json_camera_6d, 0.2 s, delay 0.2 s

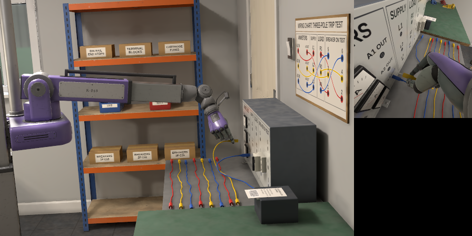R 228 91 2006, 51 80 30, 1 35 -94, 0, tips 16 36 122, 16 59 122, 7 33 72, -8 29 65, -17 31 58. Base. Camera 1391, -5 -98 -18
{"arm": {"position": [0.228, 0.091, 2.006], "rotation": [0.860, -0.482, -0.167, 0.012, 0.346, -0.938], "gripper": 0.000, "thumb": [0.016, 0.036, 0.122], "index": [0.016, 0.059, 0.122], "middle": [0.007, 0.033, 0.072], "ring": [-0.008, 0.029, 0.065], "little": [-0.017, 0.031, 0.058]}, "base": [0.000, 0.000, 0.000]}

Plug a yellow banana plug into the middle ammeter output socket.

{"arm": {"position": [0.249, 0.088, 2.004], "rotation": [0.863, -0.462, -0.205, -0.036, 0.349, -0.937], "gripper": 0.001, "thumb": [0.017, 0.043, 0.119], "index": [0.017, 0.054, 0.121], "middle": [0.007, 0.033, 0.074], "ring": [-0.008, 0.029, 0.064], "little": [-0.016, 0.031, 0.060]}, "base": [0.000, 0.000, 0.000]}
